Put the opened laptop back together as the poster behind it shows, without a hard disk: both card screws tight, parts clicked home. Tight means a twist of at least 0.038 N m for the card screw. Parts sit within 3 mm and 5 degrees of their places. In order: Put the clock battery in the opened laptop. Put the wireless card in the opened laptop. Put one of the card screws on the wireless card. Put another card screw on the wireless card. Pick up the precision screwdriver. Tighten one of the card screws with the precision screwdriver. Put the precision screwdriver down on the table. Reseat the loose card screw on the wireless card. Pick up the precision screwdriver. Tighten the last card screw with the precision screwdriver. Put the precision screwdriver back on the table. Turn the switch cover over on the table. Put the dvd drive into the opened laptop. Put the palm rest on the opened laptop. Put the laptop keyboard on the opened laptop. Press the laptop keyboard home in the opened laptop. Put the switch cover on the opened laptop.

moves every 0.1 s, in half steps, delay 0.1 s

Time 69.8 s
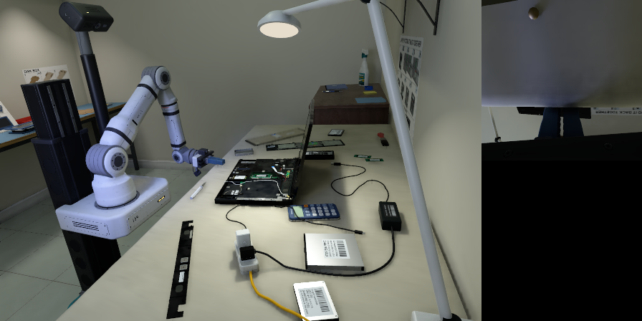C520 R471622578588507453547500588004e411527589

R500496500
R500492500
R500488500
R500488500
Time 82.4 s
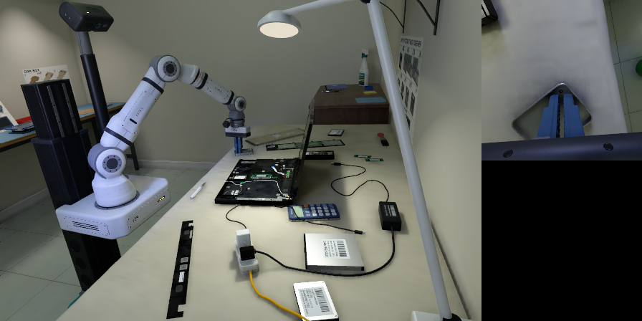C520 R488623606496600492413500549005e428516562

hold
hold
hold
R502500501500500500497
hold
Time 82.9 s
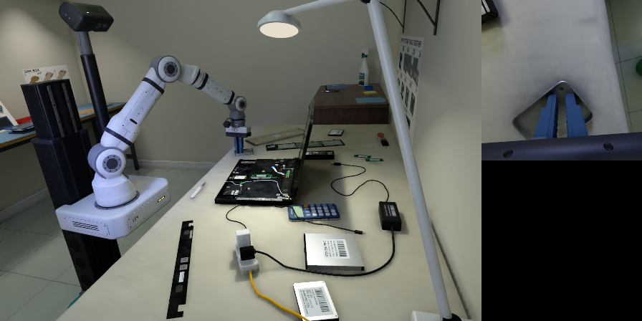C520 R489623606496600492413500549010e428517562

hold
hold
R498498499
R497498497
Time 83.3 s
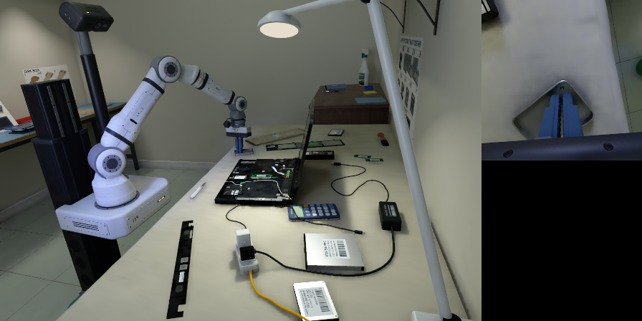C520 R489623606496600492413500549003e428517562

R496500494
hold
hold
hold
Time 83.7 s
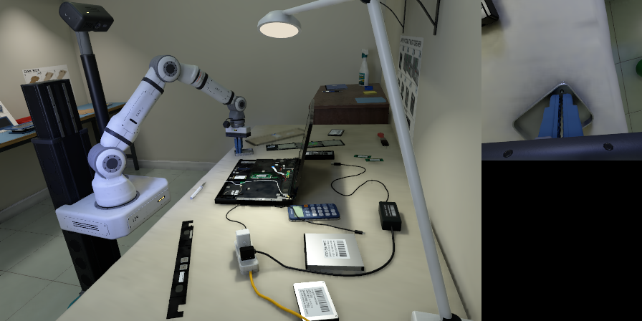C520 R488623605496600492413500549003e428516562

hold
R499500497
hold
R497500497
R497500497
hold
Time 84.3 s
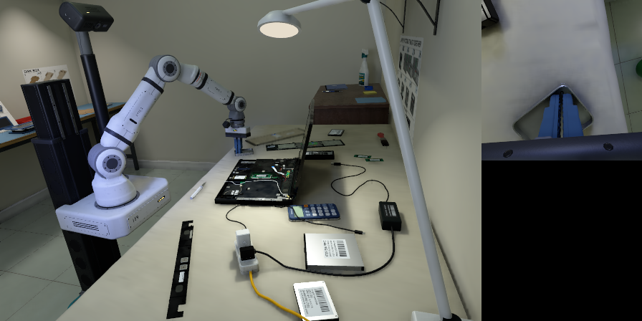C520 R488623605496600492413500549003e428516562

R501498498
hold
hold
hold
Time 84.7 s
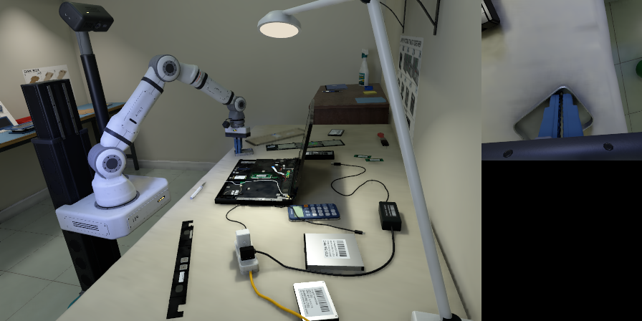C520 R488623604496600492413500549003e428516561

R498500499
hold
hold
R499500497
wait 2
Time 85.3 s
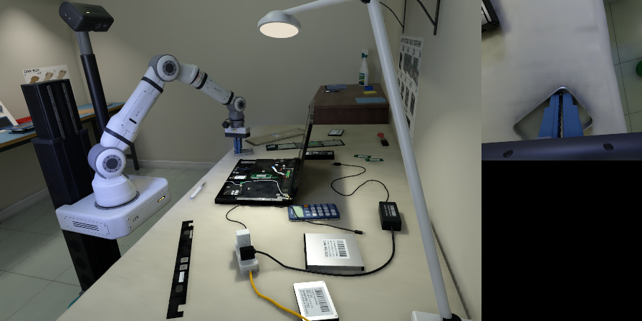C520 R487623604496600492413500549003e427515561

hold
R500500500
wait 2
R500498500500494500500
R500498500500486500500
R498498499500482500500
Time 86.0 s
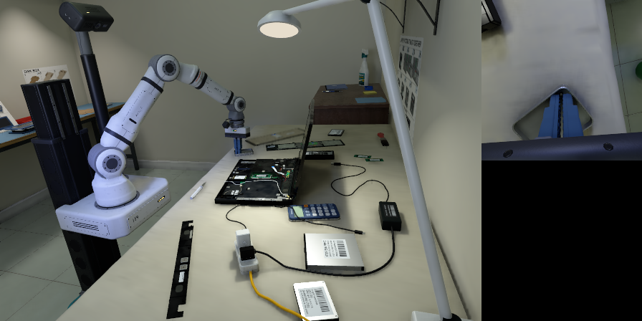C520 R487623604496600492412500547003e427515561

R499500497500482500500
R501500498500482500500
R501500498500480500500
R498500499500480500500
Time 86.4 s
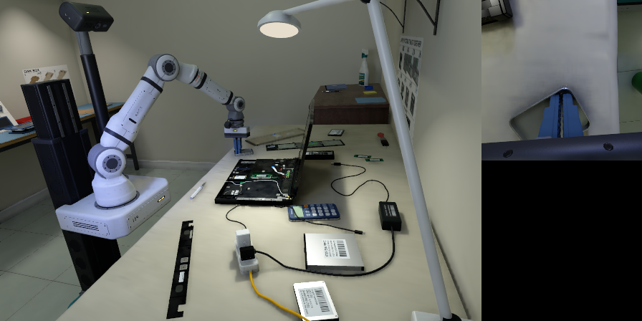C520 R487623604497600492406500534003e427515561

R498500499500482500500
R500500500500486500500
hold
hold
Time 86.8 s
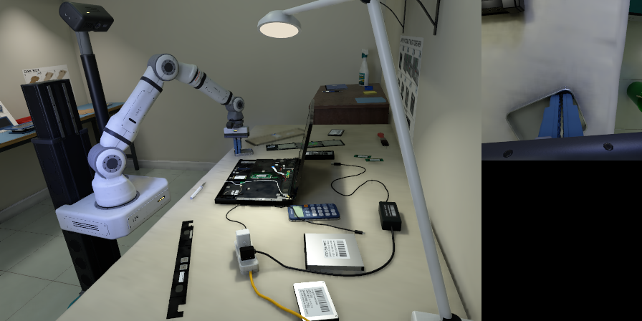C520 R487623604498600491403500523003e427515561

hold
hold
R498500499500500500497
hold
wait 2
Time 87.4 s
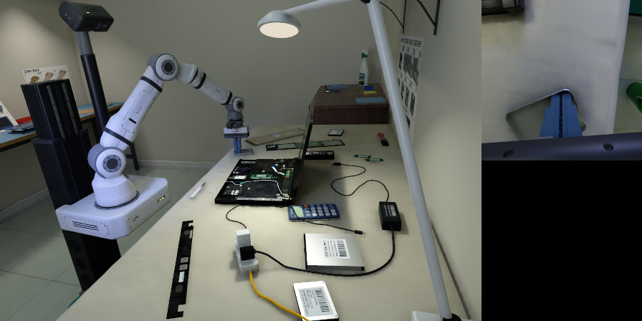C520 R487623603498600491403500522001e426515561

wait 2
R500494500
R500488500
R499480497506496502500
R496474494511490504500
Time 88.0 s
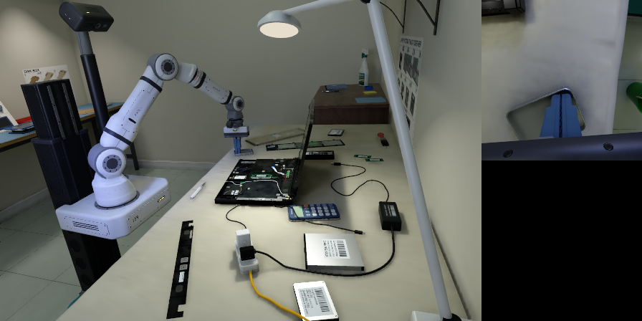C520 R487622603498600491403500522001e426514561

R490470488518480509500
R484470485527470514500
R480476480536462518500
R476482478542456520500
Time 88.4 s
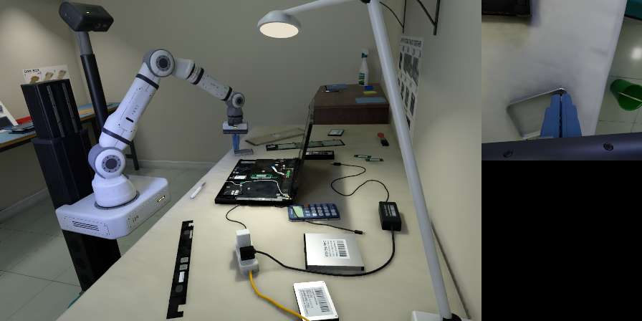C520 R485616601490599507401490504001e424509552

R474488477543454521500
R476492478541454522500
R476494478541456522500
R477496476539456521500
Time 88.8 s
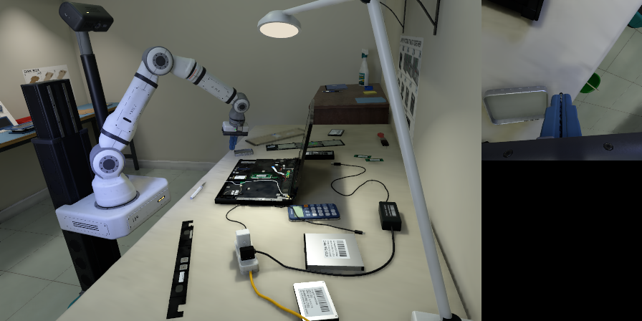C520 R480613597472592528406480471001e427508546

R476498474540456519500
R476500474540458519500
R474504473541456522500
R475506471541456522500
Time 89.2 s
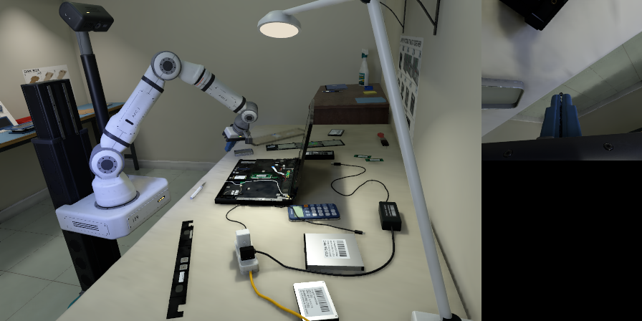C520 R474613591446573541427482434001e437515542

R475512469539458521500
R475516469536460518500
R480524473529468515500
R486526480519478512500
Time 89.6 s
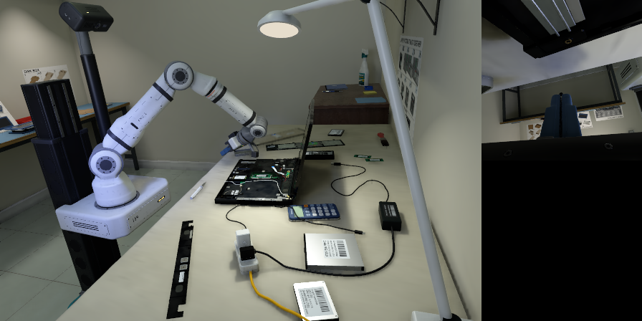C520 R469615585426555539449494414001e445523541

R492524488511488506500
R495520496
R496514499
R498512499
